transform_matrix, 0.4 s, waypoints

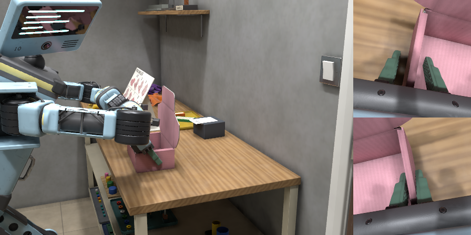R 518 -133 39, 55 -6 -83, -10 -99 0, 13. L 541 81 35, 53 -5 -85, -10 -100 0, 41. Base. Camera 111 -1403 572, 34 90 -27, 93 -36 -2
right matrix: 0.830 -0.102 0.548 0.518 -0.084 -0.995 -0.058 -0.133 0.551 0.002 -0.834 0.039; gripper: 0.013
left matrix: 0.843 -0.099 0.528 0.541 -0.086 -0.995 -0.049 0.081 0.530 -0.004 -0.848 0.035; gripper: 0.041
base: 0.000 0.000 0.000

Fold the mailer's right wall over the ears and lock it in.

right matrix: 0.835 -0.099 0.541 0.519 -0.079 -0.995 -0.061 -0.135 0.544 0.008 -0.839 0.012
left matrix: 0.846 -0.100 0.524 0.531 -0.084 -0.995 -0.055 0.101 0.527 0.003 -0.850 0.115; gripper: 0.060
